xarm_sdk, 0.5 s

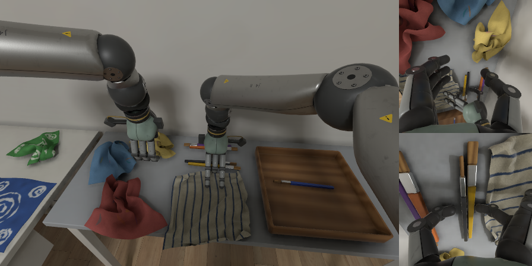R 602 -4 3, -5 0 -100, -100 -3 5, 33, tips 0 -26 129, 23 103 129, 0 25 131, -23 101 130. L 552 191 132, 26 1 -97, 97 -2 26, 60, tips 0 40 145, 23 -38 147, 0 -38 147, -23 -38 147. Base. Camera 140 9 551, 75 7 -66, 9 -100 0
right.set_servo_cartesian([602.1, -4.4, 3.0, 177.2, 0.2, -88.2])
right.set_gripper_position(224)
right.move_thumb(0.0, -26.2, 129.1)
right.move_index(23.0, 103.0, 128.8)
right.move_middle(0.0, 24.6, 130.7)
right.move_ring(-23.0, 101.2, 130.5)
left.set_servo_cartesian([552.1, 191.3, 132.4, 164.9, -0.6, 89.1])
left.set_gripper_position(403)
left.move_thumb(0.0, 39.5, 144.9)
left.move_index(23.0, -37.7, 146.7)
left.move_middle(0.0, -37.9, 146.6)
left.move_ring(-23.0, -37.8, 147.1)
base.move(0.0, 0.0, 0.0)

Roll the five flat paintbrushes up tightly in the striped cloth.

right.set_gripper_position(125)
right.move_thumb(0.0, -20.3, 129.2)
right.move_index(23.0, 103.2, 129.2)
right.move_middle(0.0, 15.5, 130.7)
right.move_ring(-23.0, 102.2, 129.5)
left.set_gripper_position(405)
left.move_thumb(0.0, 39.9, 145.0)
left.move_index(23.0, -37.4, 146.7)
left.move_middle(0.0, -38.3, 146.6)
left.move_ring(-23.0, -38.2, 147.1)
